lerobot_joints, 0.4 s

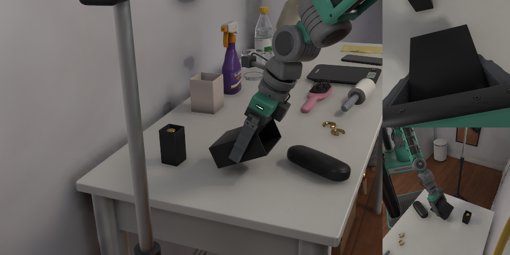R joints 83 17 39 79 -16 23 -28, 212 -553 59, 29 -31 -91, -72 -69 0, 100. Torso joints 499. Camera 642 393 547, -28 -88 -39, -94 33 -5
{"j1.pos": 83.3, "j2.pos": 16.7, "j3.pos": 39.5, "j4.pos": 79.5, "j5.pos": -15.8, "j6.pos": 23.0, "j7.pos": -28.0, "grip.pos": 91, "t1.pos": 498.6}

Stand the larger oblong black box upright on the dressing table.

{"j1.pos": 80.3, "j2.pos": 25.0, "j3.pos": 33.3, "j4.pos": 69.5, "j5.pos": -12.9, "j6.pos": 42.1, "j7.pos": -37.0, "grip.pos": 88, "t1.pos": 498.6}
